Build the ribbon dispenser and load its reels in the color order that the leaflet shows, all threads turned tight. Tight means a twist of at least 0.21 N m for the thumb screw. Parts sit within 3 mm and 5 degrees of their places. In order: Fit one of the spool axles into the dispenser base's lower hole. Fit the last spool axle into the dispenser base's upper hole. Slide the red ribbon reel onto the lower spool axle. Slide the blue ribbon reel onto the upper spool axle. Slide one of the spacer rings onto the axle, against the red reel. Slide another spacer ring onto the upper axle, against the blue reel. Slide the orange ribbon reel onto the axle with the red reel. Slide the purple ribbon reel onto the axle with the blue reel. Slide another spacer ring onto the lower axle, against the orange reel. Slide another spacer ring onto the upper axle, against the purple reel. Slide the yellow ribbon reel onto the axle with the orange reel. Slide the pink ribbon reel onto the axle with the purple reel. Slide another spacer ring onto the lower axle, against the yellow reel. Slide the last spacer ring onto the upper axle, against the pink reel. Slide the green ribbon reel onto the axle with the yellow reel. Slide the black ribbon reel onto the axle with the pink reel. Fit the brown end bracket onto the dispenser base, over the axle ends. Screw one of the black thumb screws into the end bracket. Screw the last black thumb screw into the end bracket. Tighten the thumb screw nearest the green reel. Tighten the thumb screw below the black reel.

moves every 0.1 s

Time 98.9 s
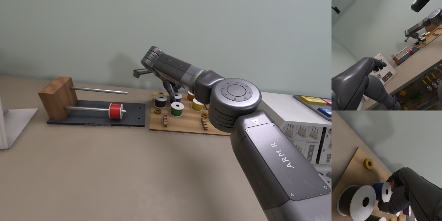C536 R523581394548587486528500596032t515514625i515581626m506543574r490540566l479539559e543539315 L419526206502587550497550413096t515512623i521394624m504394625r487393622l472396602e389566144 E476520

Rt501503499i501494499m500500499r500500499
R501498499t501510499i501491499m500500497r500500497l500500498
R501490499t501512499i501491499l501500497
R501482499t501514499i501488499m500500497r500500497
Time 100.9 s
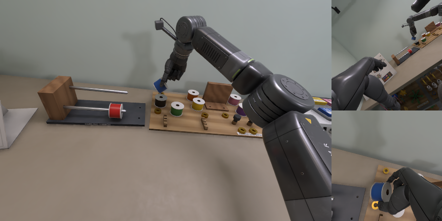C536 R505562383463589472518536591032t515514624i515579625m506545562r490542556l478542551e566534315 L419525205502587550497550413096t515512623i521394624m504394625r487393622l472396602e389566144 E476520

R490503492497501519500
R490503491497502519500
R491507491496502519500
R491506492496501519500
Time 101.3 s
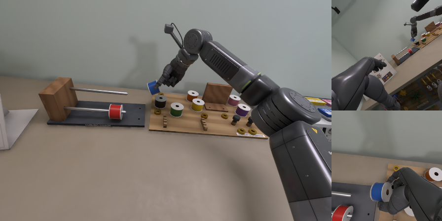C536 R499564380440574469509544589032t515514624i515579625m506545562r489543556l478542550e575541315 L419526206502587550497550413096t515512623i521394624m504394625r487393622l472396602e389567144 E476520

R491507493497501519500
R490507492497501519500
R489508491497501518500
R488508491497501516500
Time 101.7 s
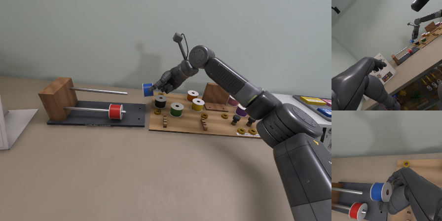C536 R494567377423555467498549587032t515514624i515579625m506545562r489543556l478542550e583550313 L419526206502587550497550413096t515512623i521394624m504394625r487393622l472396602e389567144 E476520

R487509490498501512500
R487509490499501508500e507509498
R491505493
R496501497500500502500
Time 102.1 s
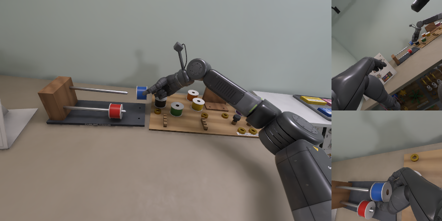C536 R489570373416544468493550586032t515514624i515579625m506545562r489543556l478542550e586554312 L419526206502587550497550413096t515512623i521394624m504394625r487393622l472396602e389566144 E476520

hold
R501499499
R500499499
R493501499
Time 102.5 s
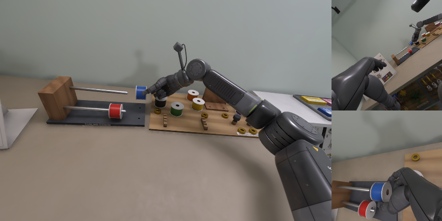C536 R488569373416543468492550586032t515514624i515579625m506545562r489543556l478542550e586555312 L419526206502587550497550413096t515512623i521394624m504394625r487393622l472396602e388566144 E476520

R486502498
R483503498
R484501498
R486500498
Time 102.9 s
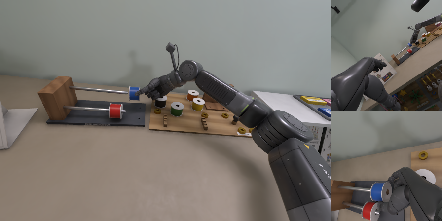C536 R482571373416543467492550586032t515514624i515579625m506545562r489543556l478542550e582555314 L419526206502587550497550413096t515512623i521394624m504394625r487393622l472396602e389566144 E476520

R488499498
R486499498
R483498498
R479498498
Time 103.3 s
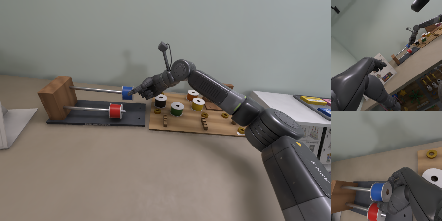C536 R476571372416543467492550586032t515514624i515579625m506545562r489543556l478542550e577555315 L419526206502587550497550413096t515512623i521394624m504394625r487393622l472396602e389566144 E476520

R476498498
R478498498
R483498499
R492498499
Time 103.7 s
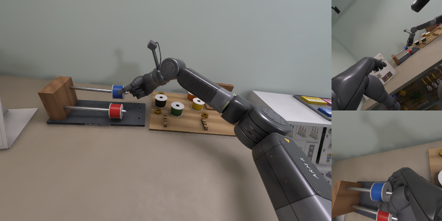C536 R466570372416543467492550586032t515514624i515579625m506545562r489543556l478542550e570554317 L419526206502587550497550413096t515512623i521394624m504394625r487393622l472396602e389566144 E476520

R498499499
hold
hold
Rt500506500i501494500
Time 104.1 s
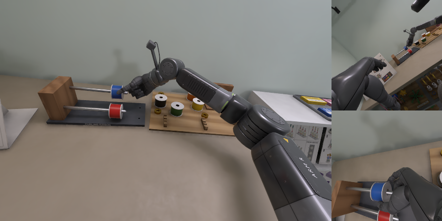C536 R466571372416543467492550586032t515514624i515579625m506545562r489543556l478542550e569554317 L419526206502587550497550413096t515512623i521394624m504394625r487393622l472396602e389566144 E476520

R501499500499499500500t499500500i500499500
R501499499499500500500t500499500i500501500
Rt500499500i500502500
R501498499t501498500i500502500
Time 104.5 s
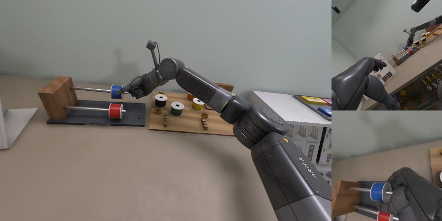C536 R466571372416543467492551586035t515512625i515581625m506545562r489543556l478542550e569554317 L419526206502587550497550413096t515512623i521394624m504394625r487393622l472396602e389566144 E476520

R503498500501500500500t500497500i500502500
R509497500t500492500i500507500m500499504r500498504l500498503e507496499
R517496501t500490500i500511500m500498507l500499503
R526494505501499498500m500499508r500498507l501498505
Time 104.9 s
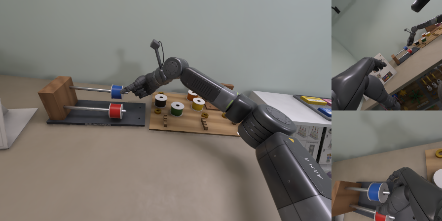C536 R469570372416543468492550586045t515505625i515588626m506544566r490542559l478541553e572553316 L419526205502587550497550413096t515512623i521394624m504394625r487393622l472396602e389566144 E476520

R530495507503498496500i500504500m500500506r500500504l501499503
R527495510505495492500m500500505r500500504l501498503
R521497511507493488500l501499503
R514497511509492485500r500500502
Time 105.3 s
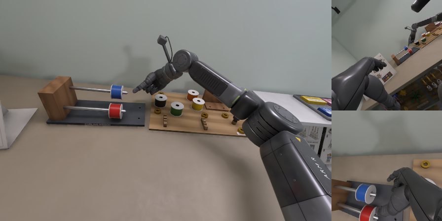C536 R481569377425557466492544590051t515501625i515592626m506543574r490541564l479539558e574551316 L419526206502587550497550413096t515512623i521394624m504394625r487393622l472396602e388566144 E476520

R511498510510492484500r500500502
R509498510510492484500l500500501
R509499510510492485500r500499501l500500501
R509499511510492485500
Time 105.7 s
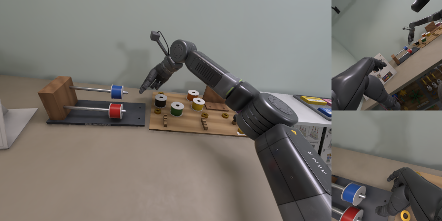C536 R485570381444576467490533594051t515501625i515592626m506543574r490540566l479539559e567546317 L419526206502587550497550413096t515512623i521394624m504394625r487393622l472396602e389566144 E476520

R509499511510492485500
R509500510510492485500e484486500
R508500510510492485500
R508499510510492484500
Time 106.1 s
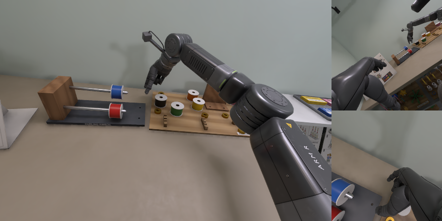C536 R489570386466590474485522596051t515501625i515592626m506543574r490540566l479539559e561540316 L419526205502587550497550413096t515512623i521394624m504394625r487393622l472396602e389566144 E476520

R508500510510492484500
R508501510510492484500
R508501510510492485500
R508501510510492485500
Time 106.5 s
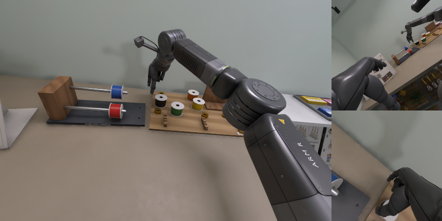C536 R493571390487598483478514597051t515501625i515592626m506543574r490540566l479539559e554538316 L419526205502587550497550413096t515512623i521394624m504394625r487393622l472396602e389566144 E476520

R508501510510492485500
R508502510510492485500
R508502510510492485500
R508502510510492485500
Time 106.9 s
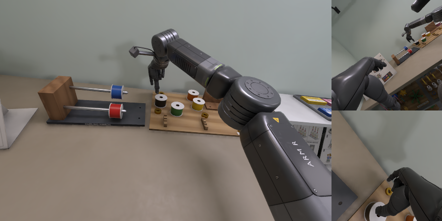C536 R497573396513599498468506595051t515501625i515592626m506543574r490540566l479539559e551537316 L419526205502587550497550413096t515512623i521394624m504394625r487393622l472396602e389566144 E476520

R508502510510492485500
R508502509510492485500e495496500
R509503510509492485500
R509502511509492486500
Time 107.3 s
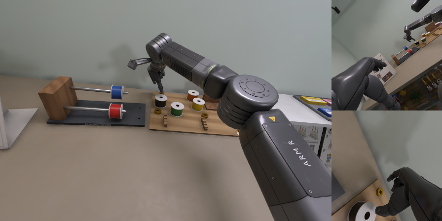C536 R500574400531594512459502591051t515501625i515592626m506543574r490540566l479539559e549536315 L419526206502587550497550413096t515512623i521394624m504394625r487393622l472396602e389566144 E476520

R510504512508493487500
R512504514506495490500
R513503514504497494500
R510502509503498497500
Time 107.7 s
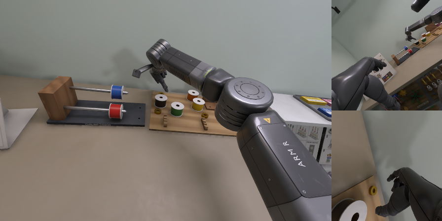C536 R506576407544587523452501588051t515501625i515592626m506543574r490540566l479539559e548537315 L419526206502587550497550413096t515512623i521394624m504394625r487393622l472396602e389566144 E476520

hold
R502499500
hold
hold
R500507499t500502500i500498500
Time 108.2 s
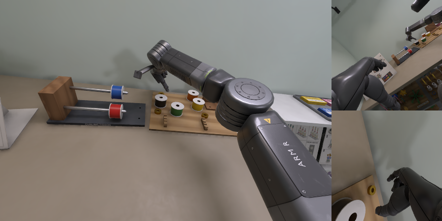C536 R506576408544586524452500588051t515501625i515592626m506543574r490540566l479539559e549538316 L419526206502587550497550413096t515512623i521394624m504394625r487393622l472396602e389566144 E476520

R500516499t500508500i500493500
R500521500t500511500i500489500
R501520500t500511500i500489500
R501516500t500510500i500489500
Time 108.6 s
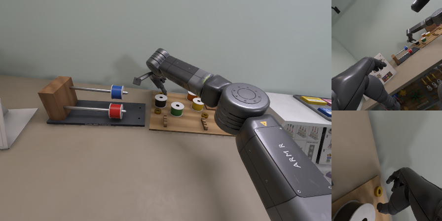C536 R506583408544586524452500588036t515511625i515582626m506543574r490540566l479539559e549541316 L419526206502587550497550413096t515512623i521394624m504394625r487393622l472396602e389566144 E476520

R501511499t500510500i500488500
R500505499t500509500i500487500
Rt500509500i500494500
Rt500509500i500494500
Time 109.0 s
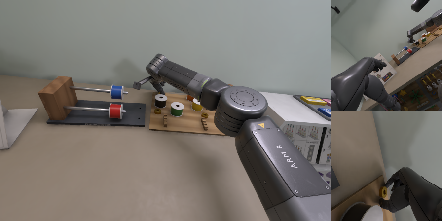C536 R505587408544586524452500588018t514522625i515568626m507543574r490540566l479539559e549543317 L419526206502587550497550413096t515512623i521394624m504394625r487393622l472396602e389566144 E476520

Rt501503499i501493499
Rt501504498i501491498m500500497r500500497l500501498
R501498500t501503499l501500497
R502491499t501506499i501493499m500500497r500500497l501500497
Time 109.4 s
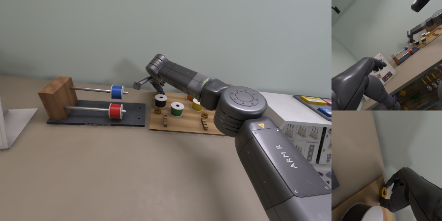C536 R505587408544586524452500588015t515524624i515565625m507543572r490540564l479539557e549543317 L419526206502587550497550413096t515512623i521394624m504394625r487393622l472396602e389566144 E476520

R501483498499501501500m500500497r500500497l501501498
R500476494499501502500m500500497l500501498
R498475488499501503500r500501498e505485498
R498479483497503506500e512486497
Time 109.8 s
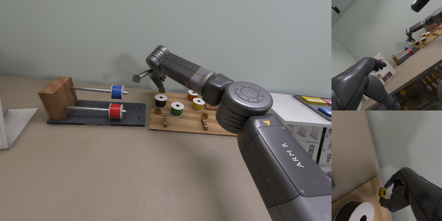C536 R505579405542588523453500588014t515524624i515564626m507543568r490540561l479540555e550539316 L419526206502587550497550413096t515512623i521394624m504394625r487393622l472396602e389566144 E476520

R498485480495504510500e516489498
R498491479493505514500
R498491480493506516500t500507499m500501499r500501499l500501499
R498493480492506517500
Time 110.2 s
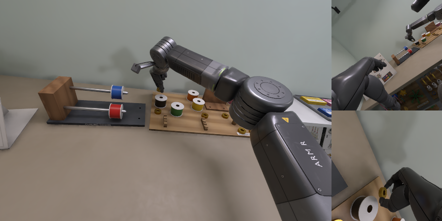C536 R503575397527595513459499591014t515524624i515564626m507544568r490541560l479540554e558536316 L419526206502587550497550413096t515512623i521394624m504394625r487393622l472396602e389566144 E476520

R498494481492506517500
R498495481492506517500
R498496481492506517500
R498496481492506517500
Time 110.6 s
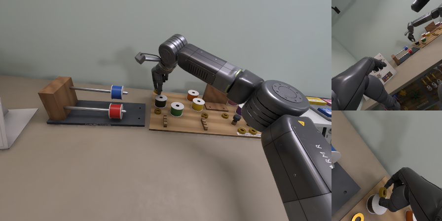C536 R500573389504600501467500594015t515524624i515564626m507544567r490542560l478541554e567537315 L419526206502587550497550413096t515512623i521394624m504394625r487393622l472396602e389566144 E476520

R498496481492506517500e522505497
R498497481492506517500e521504497
R498497481492506517500
R498498481492506517500
